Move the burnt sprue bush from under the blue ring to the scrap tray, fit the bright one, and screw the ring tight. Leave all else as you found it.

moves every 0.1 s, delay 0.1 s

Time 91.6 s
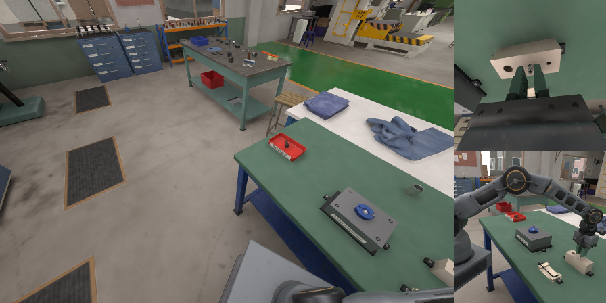C547 R694657252500600500557500418016e616578243

hold
hold
R500500500
hold
R500500500500500500485
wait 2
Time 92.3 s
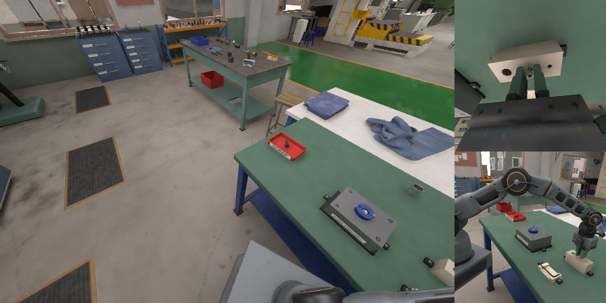C547 R694659252500600500557500418016e617579243

hold
hold
hold
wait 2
R500495500
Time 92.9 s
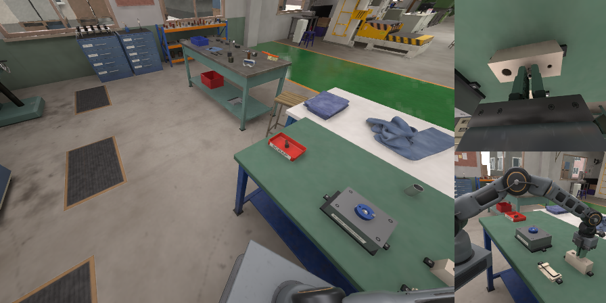C547 R694659252500600500557500418009e617579243

R500489500
R500480501
R498474502
R492473506
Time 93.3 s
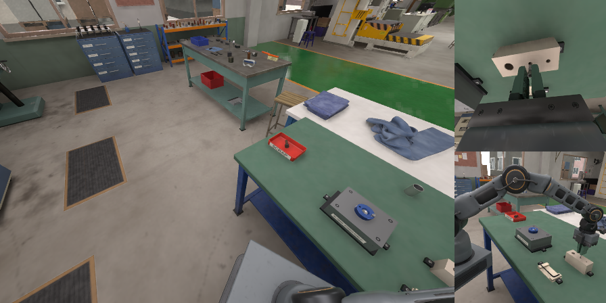C547 R694653252500600500557500418009e615577243

R484477512
R473483521
R464488528
R458491531
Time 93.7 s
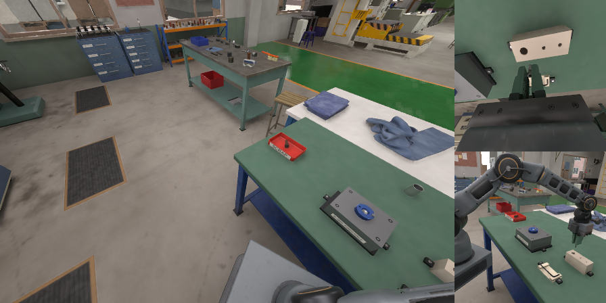C547 R685644259500600500557500418009e609569245

R458492532
R458493532
R457493532
R457493532
